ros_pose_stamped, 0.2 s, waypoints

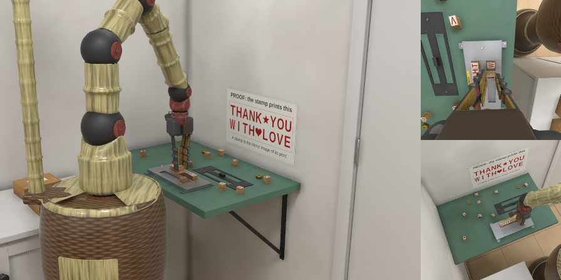R 439 -173 82, 1 1 -100, -67 74 0, 21. Camera -1448 -416 723, 96 7 -28, 7 -100 1
pose: {position: {x: 0.4388, y: -0.1734, z: 0.0819}, orientation: {x: -0.357, y: 0.934, z: 0.002, w: 0.004}}
gripper: {position: 0.0210}

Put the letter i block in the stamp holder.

pose: {position: {x: 0.4376, y: -0.1745, z: 0.0754}, orientation: {x: -0.349, y: 0.937, z: 0.000, w: -0.002}}
gripper: {position: 0.0102}
